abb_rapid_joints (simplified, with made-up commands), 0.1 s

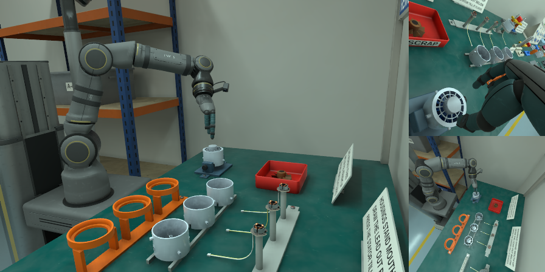R joints -34 10 5 94 -36 88 111, 418 151 119, 0 0 -100, 40 -92 0, 30, tips 10 11 104, 16 69 106, 5 37 57. Torso joints 377. Base. Camera 708 -622 313, -36 90 -24, 93 36 -6
MoveAbsJ [-33.9,10.0,5.2,94.1,-36.3,87.7,111.0], v10, fine, tool0;
g_MoveTo 29.6;
Set_thumb [10.5,10.8,104.4];
Set_index [15.6,69.2,105.9];
Set_middle [5.4,36.9,56.6];
Set_torso [376.6];
Set_base [0.0,0.0,0.0];

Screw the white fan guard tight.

MoveAbsJ [-34.1,1.8,5.9,95.9,-36.1,91.5,105.2], v400, fine, tool0;
g_MoveTo 40.4;
Set_thumb [12.2,2.9,104.0];
Set_index [13.7,75.7,105.6];
Set_middle [5.4,36.9,61.6];
